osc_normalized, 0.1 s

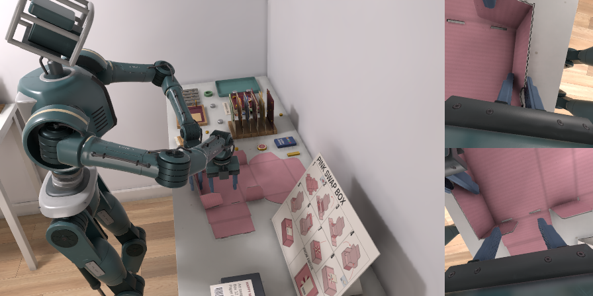R 488 -60 87, 0 9 -100, 100 1 0, 69. L 395 29 31, -1 -38 -93, -100 1 0, 20. Base. Camera 393 -1199 1027, 7 82 -56, 99 -12 -6

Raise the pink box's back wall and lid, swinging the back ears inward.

[0.000, 0.000, 0.000, 0.000, 0.000, 0.000, -0.28, -0.001, 0.000, 0.002, 0.000, 0.000, 0.000, 0.71, 0.000, 0.000, 0.000]
